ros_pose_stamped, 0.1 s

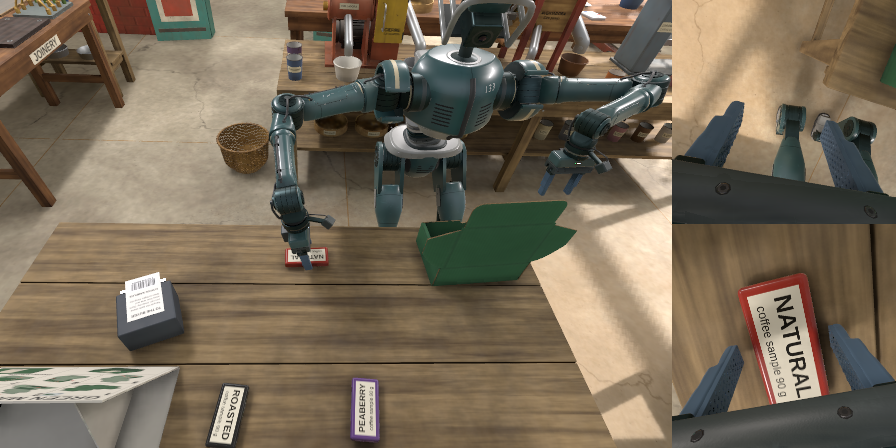R 443 -489 25, 0 20 -98, 100 -4 -1, 78. L 360 233 145, 8 0 -100, -1 -100 0, 70. Base. Camera 1074 -519 828, -67 11 -73, 11 99 5
right_pose: {position: {x: 0.4429, y: -0.4887, z: 0.0251}, orientation: {x: -0.719, y: -0.688, z: -0.072, w: 0.073}}
right_gripper: {position: 0.0776}
left_pose: {position: {x: 0.3603, y: 0.2334, z: 0.1450}, orientation: {x: 0.999, y: -0.002, z: 0.041, w: 0.002}}
left_gripper: {position: 0.0697}
base: {forward: 0.0000, left: 0.0000, turn_left: 0.000}

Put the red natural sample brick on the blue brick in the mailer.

right_pose: {position: {x: 0.4429, y: -0.4886, z: 0.0151}, orientation: {x: -0.719, y: -0.688, z: -0.070, w: 0.067}}
left_pose: {position: {x: 0.3602, y: 0.2335, z: 0.1450}, orientation: {x: 0.999, y: -0.002, z: 0.041, w: 0.002}}
left_gripper: {position: 0.0702}
base: {forward: 0.0000, left: -0.0002, turn_left: 0.000}
